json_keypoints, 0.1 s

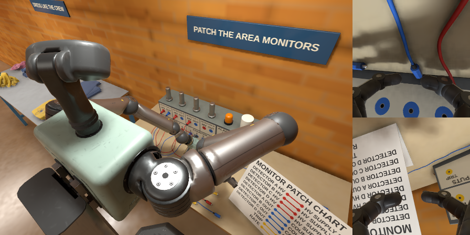R 440 -268 203, 53 -25 -81, 50 87 6, 26, tips 0 -23 129, 23 100 132, 0 21 130, -23 103 129. L 634 22 23, 54 -20 -82, 20 97 -10, 26, tips 0 22 129, 23 -103 129, 0 -21 131, -23 -102 130. Base. Camera -75 -415 1071, 55 48 -68, 59 -80 -9
{"right": {"points": [376.5, -238.0, 300.8, 428.0, -287.9, 201.8, 451.1, -247.7, 204.5], "thumb": [0.0, -22.6, 128.8], "index": [23.0, 99.6, 131.8], "middle": [0.0, 21.4, 130.3], "ring": [-23.0, 102.8, 128.9]}, "left": {"points": [569.6, 46.3, 121.2, 638.8, 44.4, 20.6, 629.5, 0.0, 25.3], "thumb": [0.0, 22.4, 128.7], "index": [23.0, -102.5, 129.2], "middle": [0.0, -20.9, 130.8], "ring": [-23.0, -102.2, 129.6]}, "base": [0.0, 0.0, 0.000]}

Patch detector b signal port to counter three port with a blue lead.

{"right": {"points": [376.6, -238.2, 300.7, 428.2, -287.9, 201.7, 451.2, -248.0, 204.4], "thumb": [0.0, -22.4, 128.9], "index": [23.0, 102.5, 129.1], "middle": [0.0, 21.0, 130.2], "ring": [-23.0, 102.4, 128.9]}, "left": {"points": [568.0, 42.0, 109.2, 637.1, 43.4, 8.5, 629.7, -1.6, 13.3], "thumb": [0.0, 22.7, 128.8], "index": [23.0, -102.8, 129.0], "middle": [0.0, -21.0, 130.7], "ring": [-23.0, -102.3, 130.0]}}
